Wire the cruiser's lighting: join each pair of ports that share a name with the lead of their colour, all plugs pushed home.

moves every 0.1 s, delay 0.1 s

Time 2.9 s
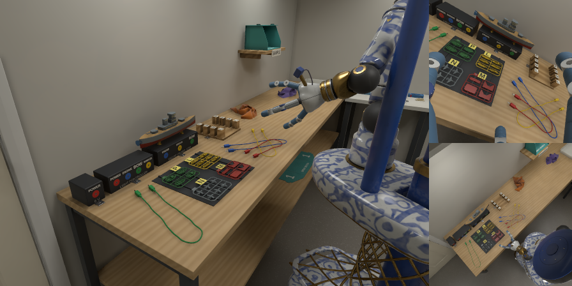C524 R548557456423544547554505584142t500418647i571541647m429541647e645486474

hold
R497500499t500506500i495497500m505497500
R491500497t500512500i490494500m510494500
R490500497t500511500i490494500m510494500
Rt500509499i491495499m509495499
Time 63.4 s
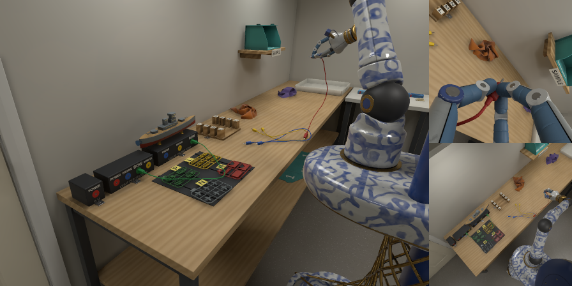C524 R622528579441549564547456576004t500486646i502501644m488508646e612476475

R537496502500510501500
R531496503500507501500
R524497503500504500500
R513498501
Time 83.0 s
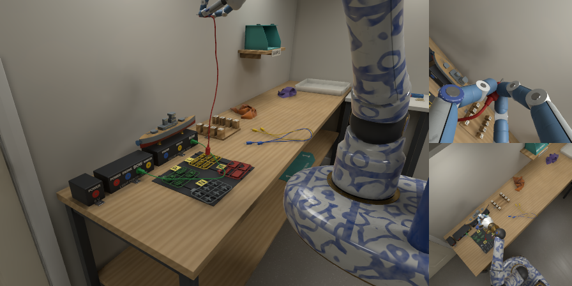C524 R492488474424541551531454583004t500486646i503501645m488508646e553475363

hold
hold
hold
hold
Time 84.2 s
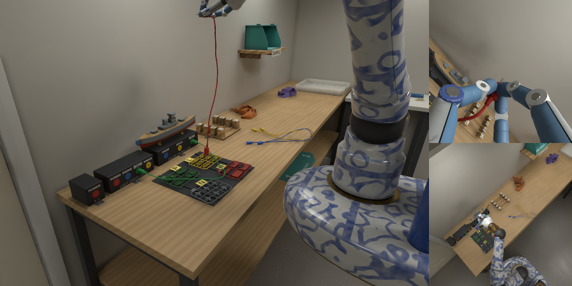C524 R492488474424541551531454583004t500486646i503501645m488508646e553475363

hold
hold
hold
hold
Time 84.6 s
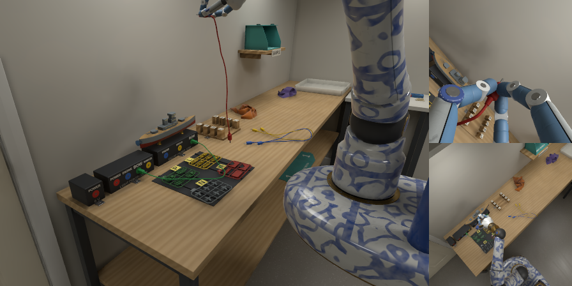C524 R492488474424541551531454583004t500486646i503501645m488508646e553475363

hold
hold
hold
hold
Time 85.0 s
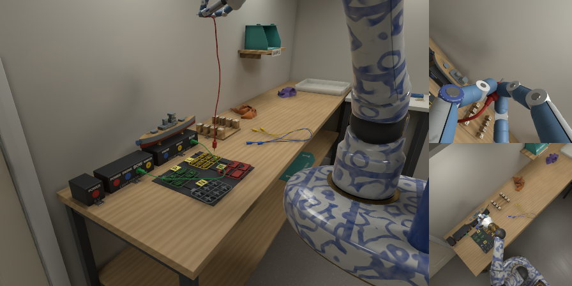C524 R492488474424541551531454583004t500486646i503501645m488508646e553475363

Rt499506497i499498499m506494496
hold
hold
hold
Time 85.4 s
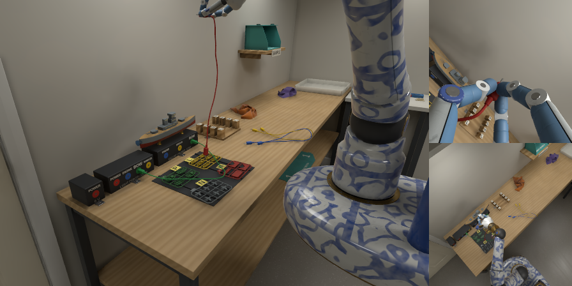C524 R492488474424541551531454583004t500486646i503501645m488508646e553475363

hold
hold
hold
hold
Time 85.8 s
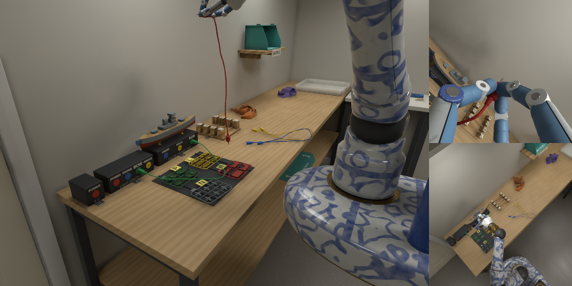C524 R492488474424541551531454583004t500486646i503501645m488508646e553475363

hold
hold
hold
hold
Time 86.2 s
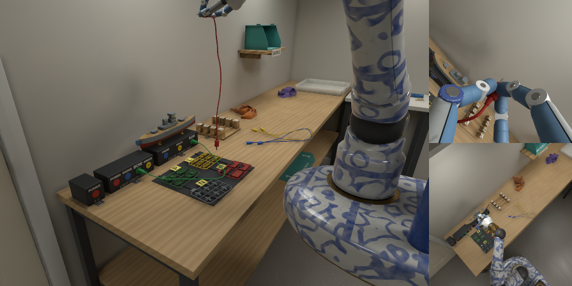C524 R492488474424541551531454583004t500486646i503501645m488508646e553475363

hold
hold
hold
Ri498499499m505493497
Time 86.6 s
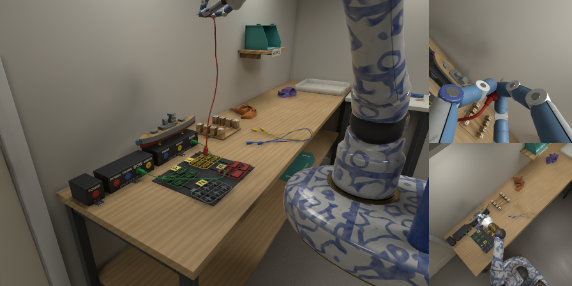C524 R492488474424541551531454583004t500486646i503501645m488508646e553475363

hold
hold
hold
hold
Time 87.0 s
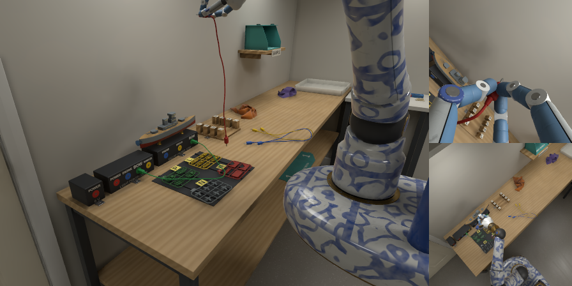C524 R492488474424541551531454583004t500486646i503501645m488508646e553475363

hold
hold
hold
hold
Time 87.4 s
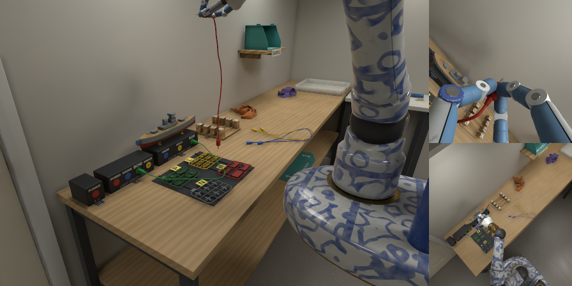C524 R492488474424541551531454583004t500486646i503501645m488507646e553475363

hold
hold
hold
hold
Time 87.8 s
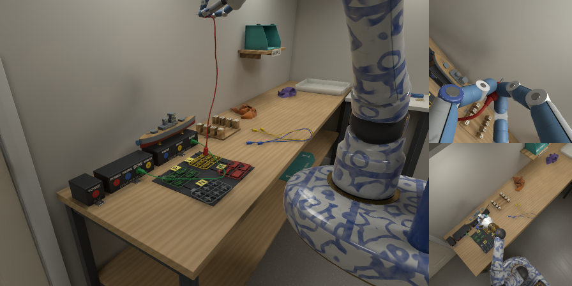C524 R492488474424541551531454583004t500486646i503501645m488507646e553475363

hold
hold
hold
hold
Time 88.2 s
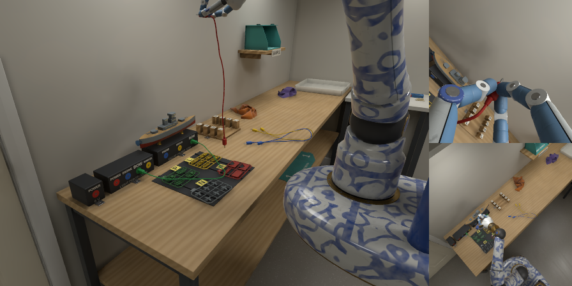C524 R492488474424541551531454583004t500486646i503501645m488507646e553475363

Ri499499499m506494496
hold
hold
hold
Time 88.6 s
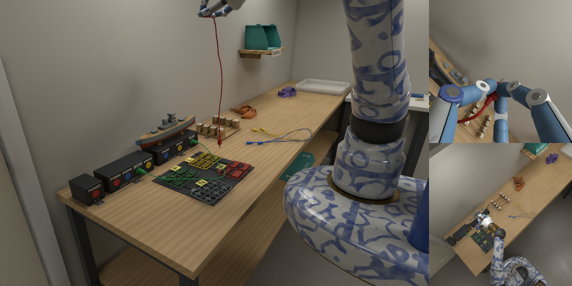C524 R492488474424541551531454583004t500486646i503501645m488508646e553475363

hold
hold
hold
hold
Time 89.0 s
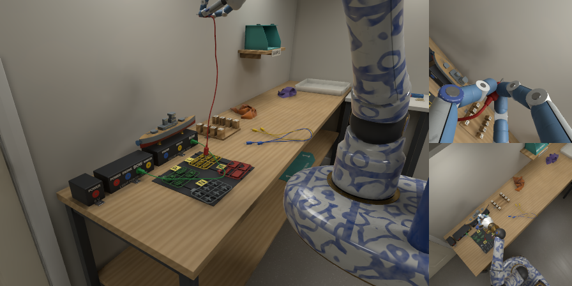C524 R492488474424541551531454583004t500486646i503501645m488508646e553475363

hold
hold
hold
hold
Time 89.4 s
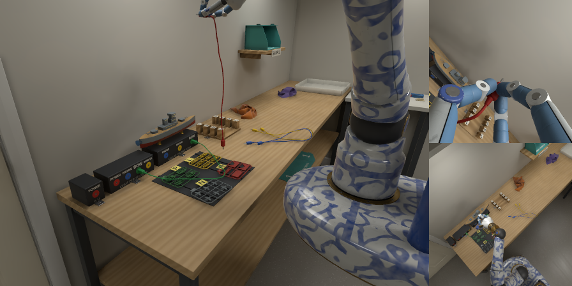C524 R492488474424541551531454583004t500486646i503501645m488508646e553475363

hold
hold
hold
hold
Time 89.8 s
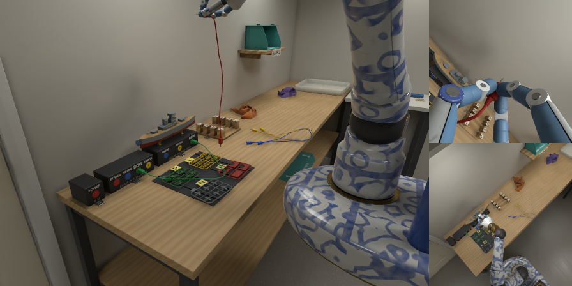C524 R492488474424541551531454583004t500486646i503501645m488508646e553475363

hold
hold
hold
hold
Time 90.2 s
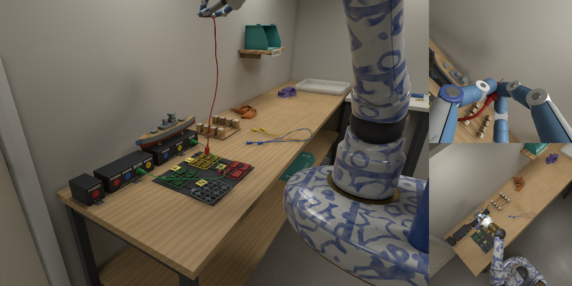C524 R492488474424541551531454583004t500486646i503501645m488508646e553475363

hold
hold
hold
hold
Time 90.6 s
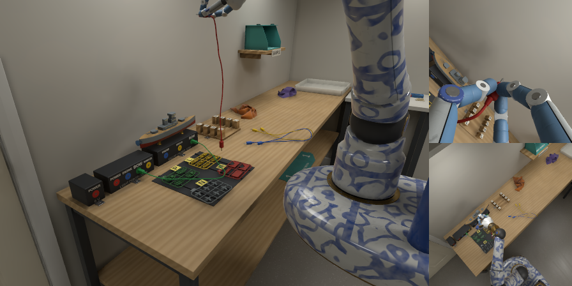C524 R492488474424541551531454583004t500486646i503501645m488508646e553475363

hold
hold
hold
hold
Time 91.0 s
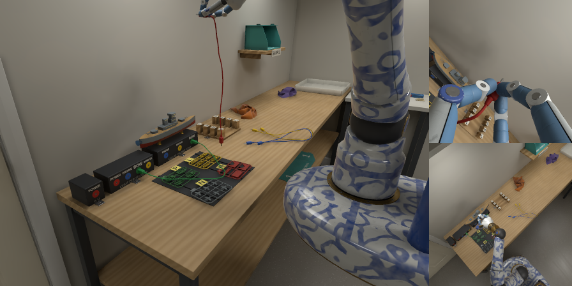C524 R492488474424541551531454583004t500486646i503501645m488508646e553475363

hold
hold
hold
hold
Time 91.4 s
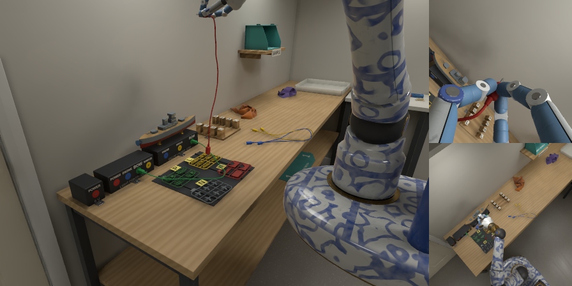C524 R492488474424541551531454583004t500486646i503501645m488508646e553475363

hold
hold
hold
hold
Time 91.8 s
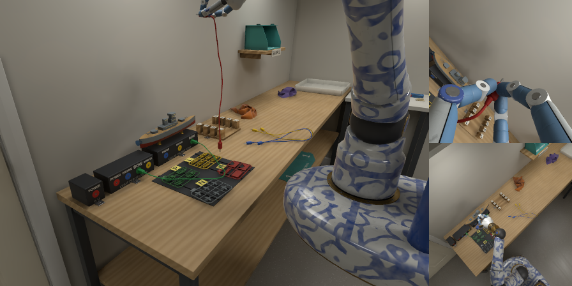C524 R492488474424541551531454583004t500486646i503501645m488508646e553475363

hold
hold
Rt499507497i500499500m507493496
hold
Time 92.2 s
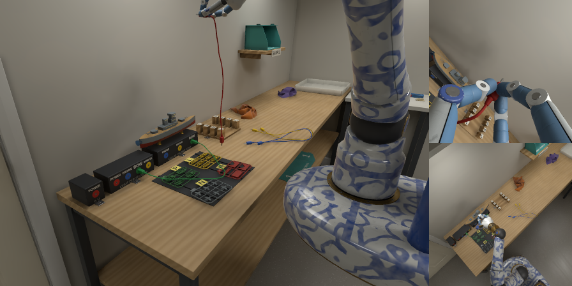C524 R492488474424541551531454583004t500486646i503501645m488508646e553475363

hold
hold
hold
hold
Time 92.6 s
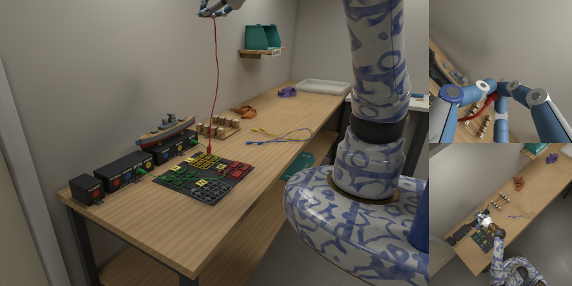C524 R492488474424541551531454583005t500486646i503501645m488508646e553475363

hold
hold
hold
hold
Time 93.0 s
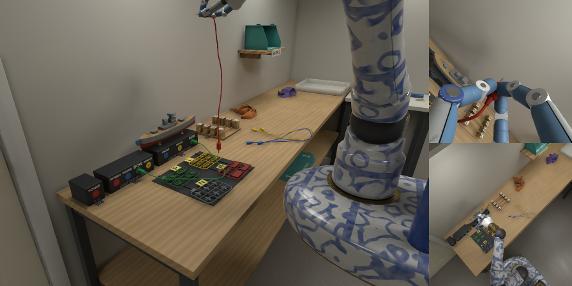C524 R492488474424541551531454583005t500486646i503501645m488508646e553475363

hold
hold
hold
hold
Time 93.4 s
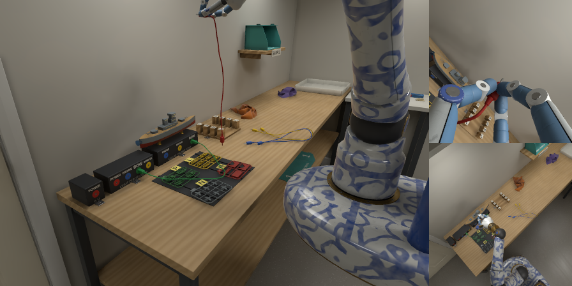C524 R492488474424541551531454583005t500486646i503501645m488508646e553475363

R491500491501496503500
R480501481502492505500
R470502471504488507500e508500491
R463503465505486509500e507500491
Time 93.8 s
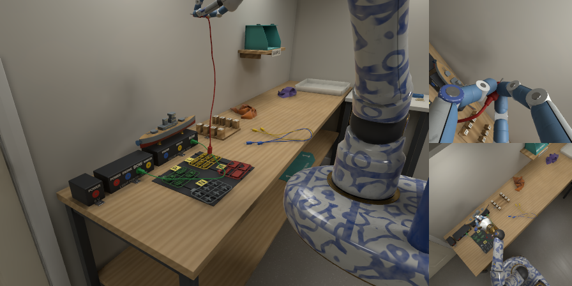C524 R485488467417534544526453584005t500486646i503501645m488508646e556475361

R460505463504486509500e506501492
R459507463503487509500i497499499m507493495e503502494
R459510463502489507500t499508496i496498498m508492494e498504493
R458514464502492506500t499509496i495497497m509491494e494507491
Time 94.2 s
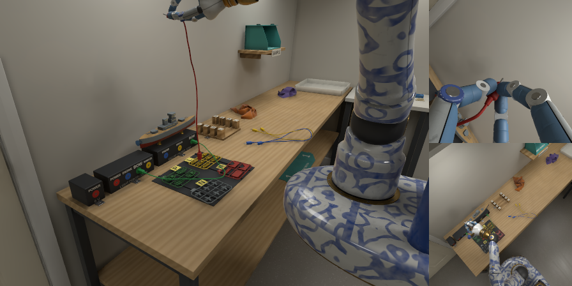C524 R465491450407521529515451586004t500486646i503501645m488508646e557476358

R460517465501494504500e490511489
R461520465501495503500e487514486
R464524464t499508496i498499499m507492495e487518482
R469530464500499501500t499507497i499499500m506493496e488521478
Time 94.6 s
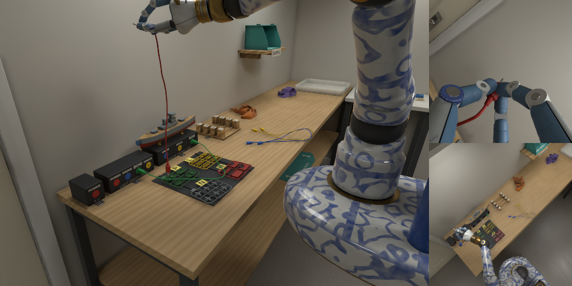C524 R451499437404517524512450586004t500486646i502501645m488507646e552482352

R480536465499500500500e492524473
R491542466499502498500e497525470
R505546470499504496500i499499499e505525468
R516547475499505495500e510524469
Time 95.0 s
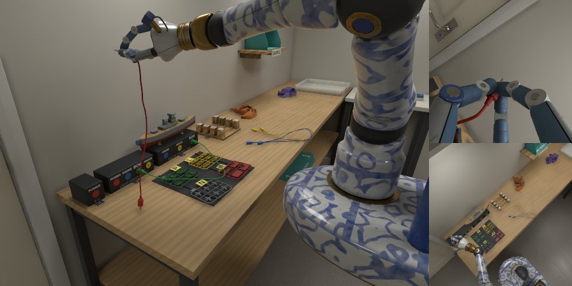C524 R446516423405520526514451586004t500486646i503501645m488508646e550492340

R523548481499505495500e513522471
R525548485498505494500t499508496i498499498e512521475
R525550489498506494500i496498498m508492495
R524550492498506494500t499509495i495497497m509491494
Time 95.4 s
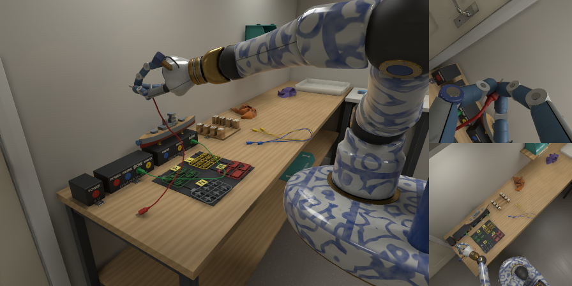C524 R456536417409527533517452586004t500486646i503501645m488508646e555502329

R520553494498506493500e504521485
R514554496497505493500e498515492
R507555499497505493500t499508497i498499499m507492495e490515497
R501555502497505494500t499508496i497498498m508491494e484512502
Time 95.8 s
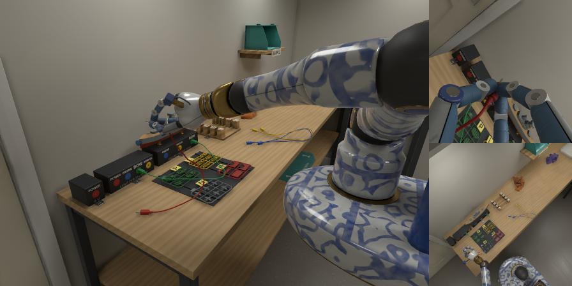C524 R462559415415536538519453586004t500486646i502501645m488508646e554510324

R494555505497505494500t499509496i496498498m509491494e477516505
R489554507497505494500e472516510
R483552509498504495500e468515514
R478549511498504496500e466517517
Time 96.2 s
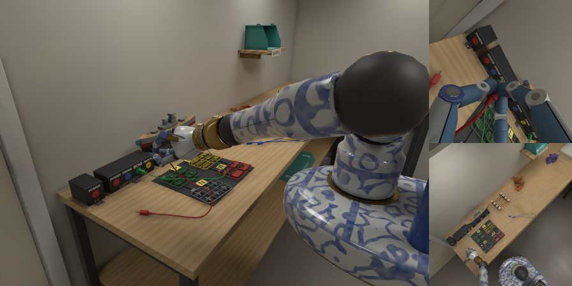C524 R458582418420543543522455586004t500486646i502501645m488508646e543518327

R473546514498504497500e465521520
R468543516498504498500e466522522
R464539519499504498500e466525526
R462533522500503499500e467522530
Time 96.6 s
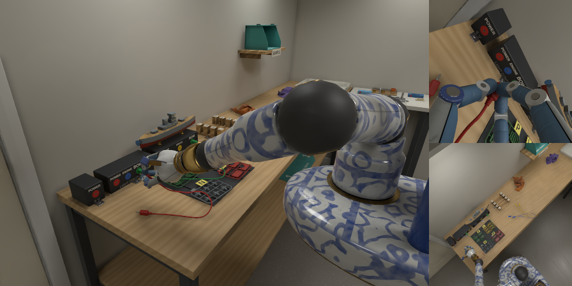C524 R446601425425547547526456586004t500486646i502501645m488508646e529528336

R462527522500502500500
R464520522
R471513518500500500500
R480507513
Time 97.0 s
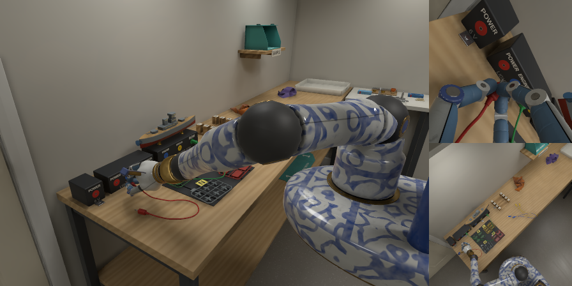C524 R431612435426547549528456585004t500486646i502501645m488508646e518536348

R490502506
Rt499508496i498499499m507492495
R499499500t499507497i500499500m505493496
hold
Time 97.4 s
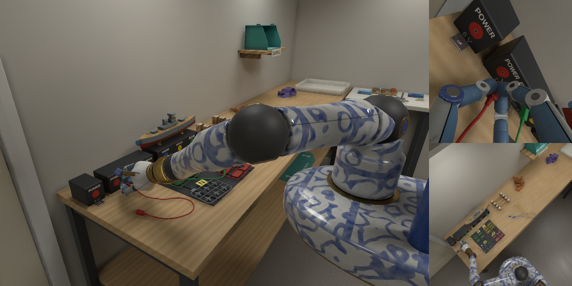C524 R429612435426547548528456585004t500486646i502501645m488508646e517537350

hold
R497502501501500501500t499508496i498498498m507492495
R494505501501499502500t499509495i496497497m509491494
R492504502501499502500t499510495i495497497
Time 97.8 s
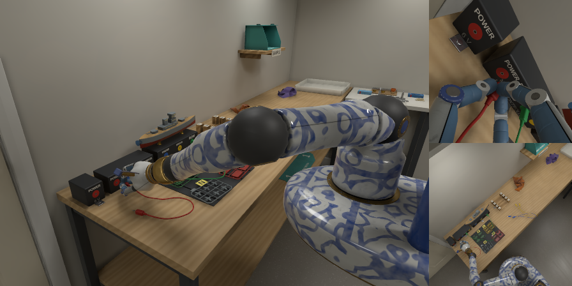C524 R428613436425546549528455585004t500487646i502501645m488508646e516540350

R493501503
R495500504t499509495
R497500504
R498502504e497498506
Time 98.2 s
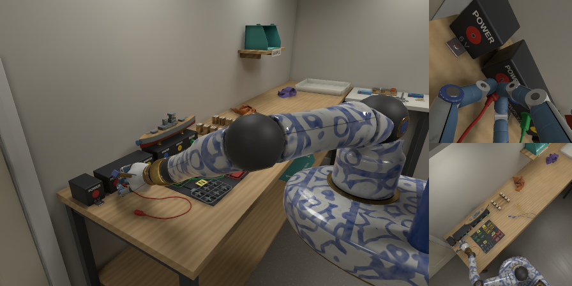C524 R425613437425545548528455585003t500487646i502501645m488508646e515542352

R498503504e496497508
R497502504
R497500503
R496499502
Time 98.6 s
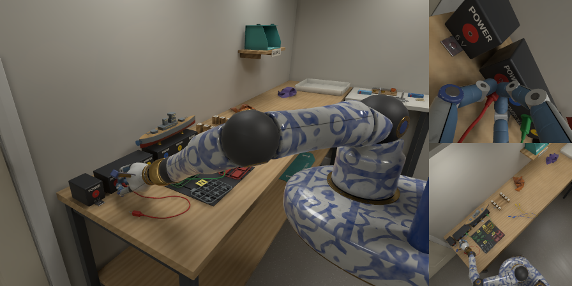C524 R424614439425545548528455585003t500487646i502501645m488508646e514541355

R496499502
R496499503
R495500503t499510495i495497496m511490493
R495500503t499512494i493496495m512489491
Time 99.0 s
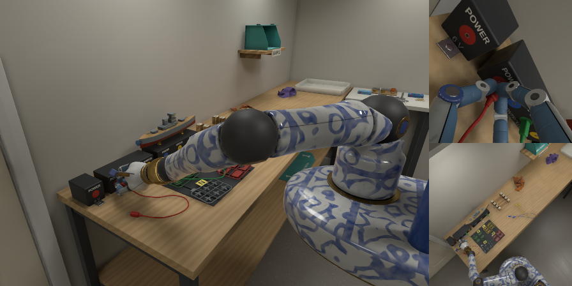C524 R423614439425545548528455585003t500487646i501500644m488507645e513541356

R495500503i492495494m514488490
R496500503t499513494i493496495
Rt499513494m513489492
Rt499513494i494497497
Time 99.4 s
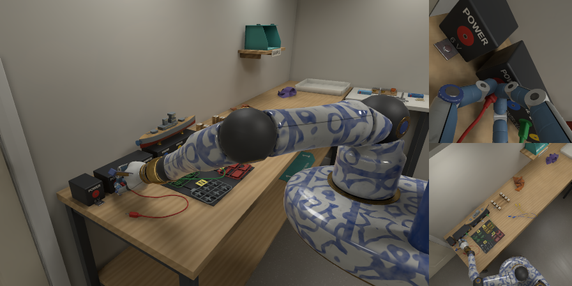C524 R423614440425545548528455585002t500487646i500499643m488506645e513541357

hold
Rt499509496i496498498m510491494
R497500502t500503499i499499499m504497498
Rt500499500i501500500m500501500
R498500501t500499500i502501500m499501500
Rt500498499
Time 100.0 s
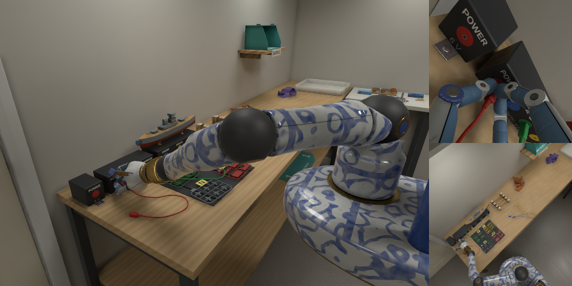C524 R422614440425545548528455585005t500485646i500499643m487508645e513541357

R501500500t500498499i503502500m498500499
R502501499t500496499i504502500m497501499
R504502497500501500500t500497500m497501500
R507503496t500499500
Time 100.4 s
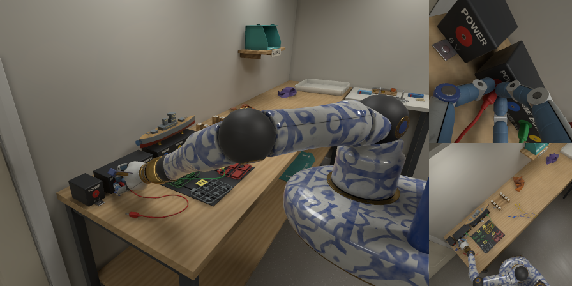C524 R423614440425545548528455585010t500482645i504501643m485509645e513541356

R510503495t500501501i506504502
R510503494500501500500t500500501i503503504m499501502e503498494
R508503495t500503501i501501503m501500502
R505502497t500504500i499500502m502499501
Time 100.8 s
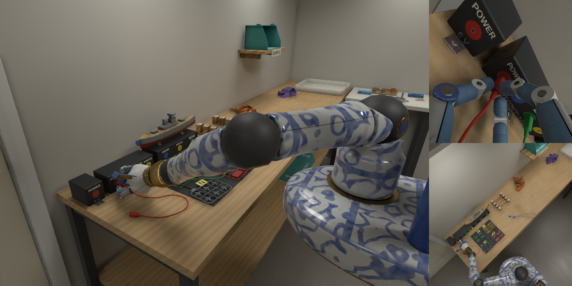C524 R426616437425544550530455584016t500482646i508504646m483510646e515541353

Rt500505500i496498500m504498500
Rt500505500i496498500m505497500
Rt500504500i499500499
R499500500t500505500i500500499m505498500
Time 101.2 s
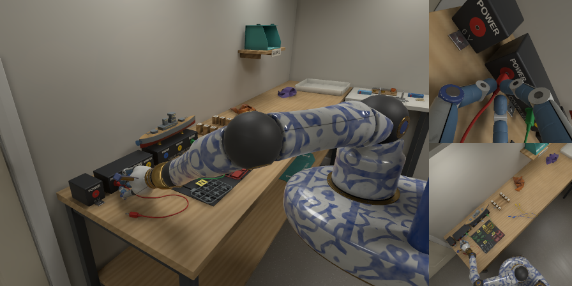C524 R427616437426545550530455584006t500488647i506503647m487507647e515541353

R498500501t500505500m505497500
R497499503t500499500m505497500
R495498505t500503498i495497497m504497497
R494498506t500505497i492495496m507496495
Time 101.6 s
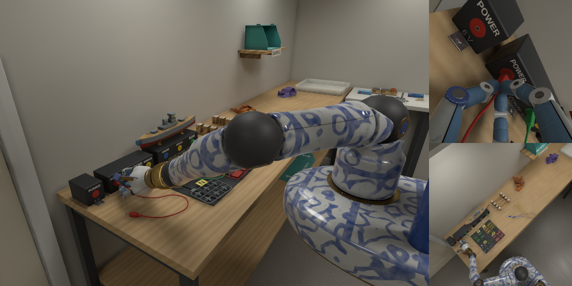C524 R426616437426545550530455584004t500489647i506503646m489506648e515541353

R494499506i493496496
R493499506i495497497
R493499506
R494498507
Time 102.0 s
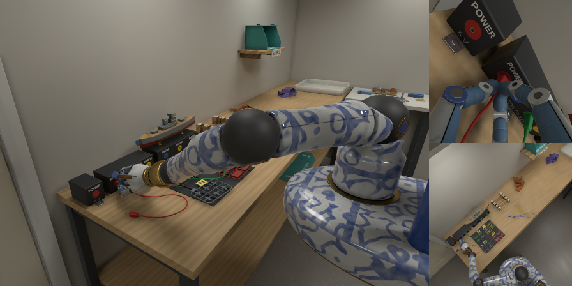C524 R425615438426545549529455585002t500490646i505503645m489506646e514540355

R493498507
R492499508
hold
hold
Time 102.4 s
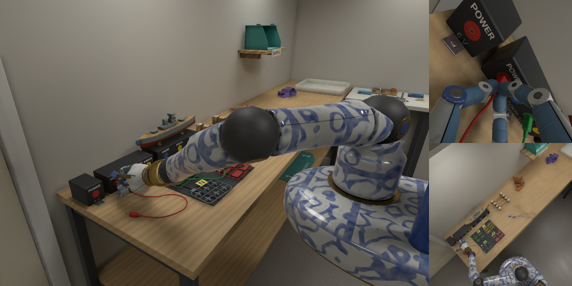C524 R425615438426545549529455585003t500489646i504502645m488505646e514540356

R497499505
R500499503
R502499502
R502499501t500505498m505498498
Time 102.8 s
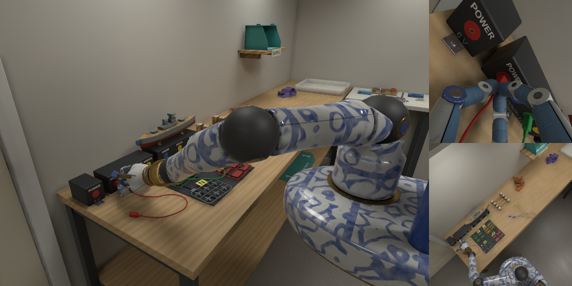C524 R426615438426545549529455585002t500489647i504502645m490505646e514540355

R502500501t500502499i499500500m500499500
Rt500500499i501501500m498500500
Rt500499499i502501500m497501500
Rt500498500i502501500m497501500
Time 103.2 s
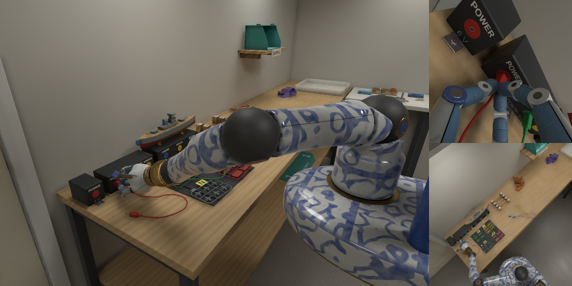C524 R426615438426545550529455584003t500488647i504502645m489505646e514540354

Rt500498500i503502500m496502500
Rt500494500i507504501m494503501
Rt500488500i513508502m491506501
Rt500490500m494504501
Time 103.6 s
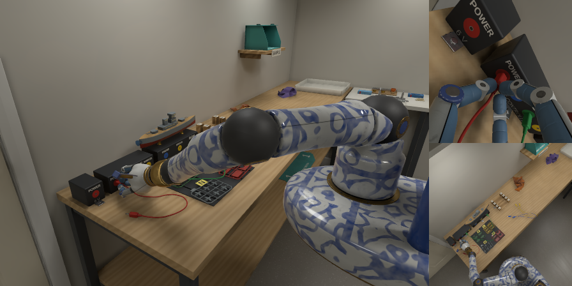C524 R426615439426545550530455584013t500483646i509505645m484508646e514540354

Rt500496500i509505501m497503500
hold
hold
hold
